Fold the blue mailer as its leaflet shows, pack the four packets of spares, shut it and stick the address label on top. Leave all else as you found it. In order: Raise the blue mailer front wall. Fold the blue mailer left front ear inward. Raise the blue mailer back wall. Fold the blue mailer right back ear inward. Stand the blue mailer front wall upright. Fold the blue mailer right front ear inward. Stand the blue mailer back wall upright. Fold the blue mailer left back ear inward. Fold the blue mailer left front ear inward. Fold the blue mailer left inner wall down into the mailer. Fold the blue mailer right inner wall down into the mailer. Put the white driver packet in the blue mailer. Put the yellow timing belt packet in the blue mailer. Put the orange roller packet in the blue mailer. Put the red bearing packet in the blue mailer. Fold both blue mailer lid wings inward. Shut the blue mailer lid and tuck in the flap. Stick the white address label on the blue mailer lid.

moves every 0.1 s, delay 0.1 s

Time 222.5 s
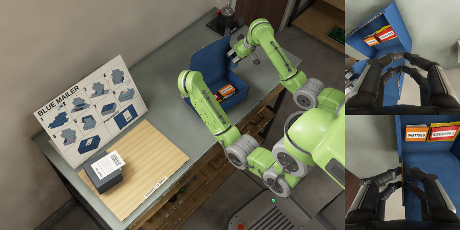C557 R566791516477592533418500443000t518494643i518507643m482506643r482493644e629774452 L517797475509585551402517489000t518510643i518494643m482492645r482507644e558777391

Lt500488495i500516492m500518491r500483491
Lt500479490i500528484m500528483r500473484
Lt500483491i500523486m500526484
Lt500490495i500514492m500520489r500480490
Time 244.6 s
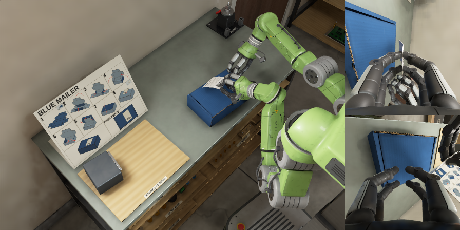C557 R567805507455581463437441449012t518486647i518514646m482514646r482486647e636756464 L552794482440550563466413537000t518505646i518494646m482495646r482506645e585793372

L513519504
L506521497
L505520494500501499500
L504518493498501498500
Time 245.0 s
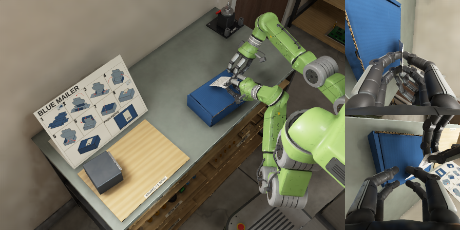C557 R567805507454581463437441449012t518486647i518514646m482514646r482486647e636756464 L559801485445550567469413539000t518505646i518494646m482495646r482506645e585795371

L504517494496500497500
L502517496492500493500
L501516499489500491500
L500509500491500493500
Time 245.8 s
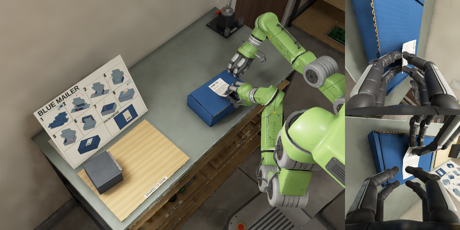C557 R567805507454581463437441449012t518486647i518514646m482514646r482486647e636756464 L560812483452564559460424550000t518505646i518494646m482496646r482506645e585794372

hold
R485503487 Lt500480489i500525485m500525485r500475485
R470506475 Lt500477487i500529482m500529482r500471482
R462509468 Lt500477486i500529481m500529481r500470481
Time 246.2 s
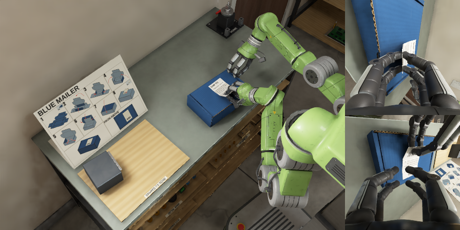C557 R565806505454581463437441449012t518485647i518514646m482514646r482486647e635756464 L560812483452564559460424550000t518505646i518494646m482496646r482506645e585794372

R465509470
R476511478 L499499500
R488512489 L498499502
R497514496
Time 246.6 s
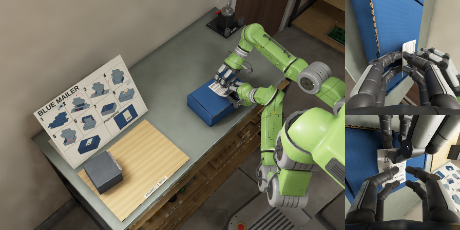C557 R551810494455581463437442449012t518485647i518514646m482514646r482486647e630759459 L560812483452564560460424550000t518505646i518494646m482496646r482506645e585794373

R500513499
R501510499
L500497500t500483490i500523487m500523487r500477487
Rt500494502r500496501 L499495501t500494497i500508496m500508496r500492496
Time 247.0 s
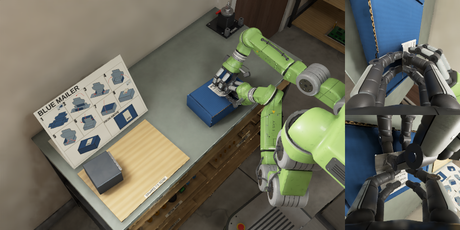C557 R550814494454581463437441449008t519490645i518514646m482514646r482489645e630761459 L560812484452565559460424551000t518505646i518495645m482496646r482506645e585794373

Rt500492503r500495502 L499494502t500501500i500499500m500499500r500501500
Rt500491503r500494502 L499495501t500501500i500499500m500499500
Rt500491504r500493503 Lt500502500i500499500m500499500r500501500
Rt500491504 Lt500502499i500499499m500499499r500502499
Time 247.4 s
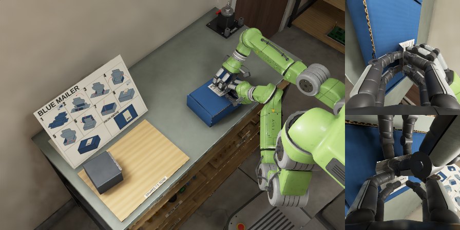C557 R550814494454581463437441449009t519489645i518514646m482514646r482489645e630761459 L559811485452565559460424550000t518506646i518492646m482493647r482508646e585794374

Rt499491504r500492503 Lt500506500i500496499m500495499r500506500
R501504498500500500500t499490503 L500499499t500511500i500490499m500488499r500512500
Rr500492502 Li500489499m500487500r500510501
Rt500490503r500491503 L501499498i500490499m500491500r500505501
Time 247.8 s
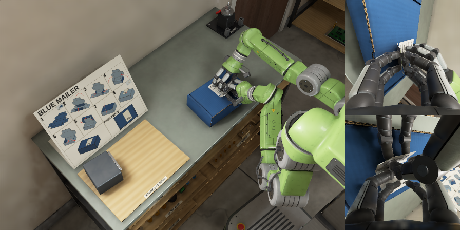C557 R550814493454581464437441449010t518488646i518514646m482514646r482488646e630761459 L559810485452564560460423550011t518512646i518486647m482488646r482513646e585794374

R502505499t500490503 L504500494m500498501r500501501
Rr500491503 L508500489t500501500
L511499485m500503500
Rt499489503r500490503 L512498484i500501499m500504500
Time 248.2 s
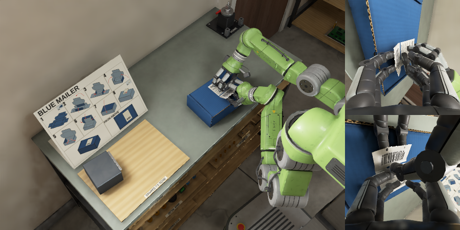C557 R549814494454581464437441449011t519487646i518514646m482514646r482488646e630761459 L560811483452564560460423550026t518518646i518476647m482478647r482519647e585794373

L509499489i500503500m500504499
Rr500490503 Li500504501m500504498r500501500
Rr500490503 Li500504501
Lm500503497
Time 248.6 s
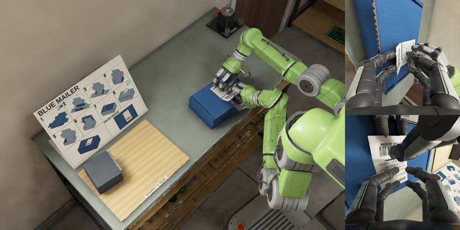C557 R550813493454581464437441449012t518486646i518514646m482514646r482487646e630761459 L563811480451564560460423550024t518519646i518478646m482480648r482518647e585794369

Rr500489503
R501508500t500489503
R500510500
L504498496m500502498
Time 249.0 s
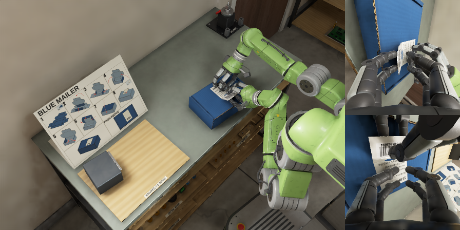C557 R550813493454581464437441449012t518486646i518514646m482514646r482487646e630761459 L563811479451564559460423550022t518519646i518481647m482481647r482519647e585794369

Rt500488504 L505497494m500501500
Rr500487504 L504497493m500498501
L504497494
L504497494
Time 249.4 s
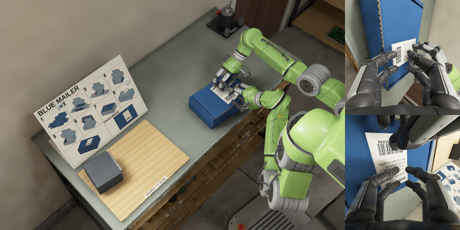C557 R550814494454581464437441449011t519487646i518514646m482514646r482487646e630761459 L565810477452564560460423550022t518519646i518481647m482483646r482519647e585794368

Rr500486504 L504498495
hold
hold
Rt499487504r500485504
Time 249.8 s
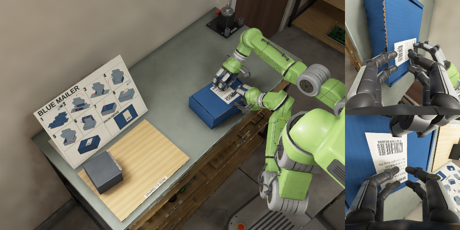C557 R550814494454581464437441449012t519486646i518514646m482514646r482487646e629761459 L567809475452564560460423550022t518519646i518481647m482481646r482519647e585794366

Rt499487504 L499500500
R501508499t499488505 L499499497
R501500498 L497494484
R502491496499501499500r500485504 L492489470
R505489493 L479485462
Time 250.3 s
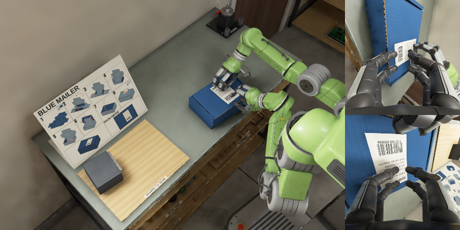C557 R549813493454581464437441449013t518485647i518514646m482514646r482484647e630761459 L566808473452564560460423550022t518519646i518481647m482481646r482519647e584794364

R509491488500501500500t500494501 L467483462e499498465
R515495480t501503498r500499500 L459483465e505498470
R519500475t501509497r500510498 L455485468e510497476
R515505482t501509497r500512497 L453485470e515495483
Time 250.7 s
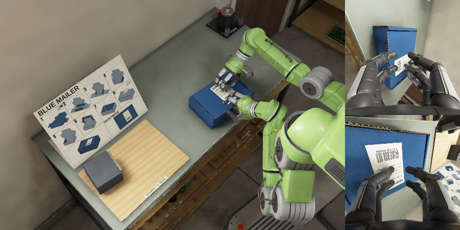C557 R553810489454581464436442450022t518476650i518514646m482514646r482473650e634762454 L554801458453565560460424550022t518519646i518481647m482481646r482519647e584792350

R507510493t500506498 L454486471e517496490
R501512500t500503499r500506498 L456486474e517498498
R500512501 L461488477e514499504
R500507500 L477493485e508500504
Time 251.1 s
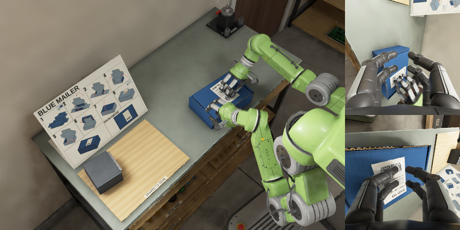C557 R556813484454581464436441450013t519485647i518514646m482514646r482484647e637764450 L535795446453564560460424550022t518519646i518481647m482481646r482519647e591791346

R501503499r500498501 L492497493e502500501
R500495498t500496501 Le500501500
R501489498t500495502r500495502
R504487495t500497501r500497501
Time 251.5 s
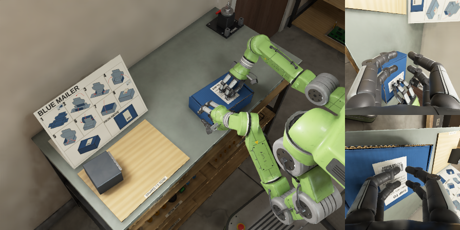C557 R556814485454581464436441450011t519487646i518514646m482514646r482487646e637764450 L529794443452564560460423550022t518519646i518481647m482481646r482519647e593790347

R507490492t500500501r500499500
R509497489t500501500r500501500
R508503490
R505511494
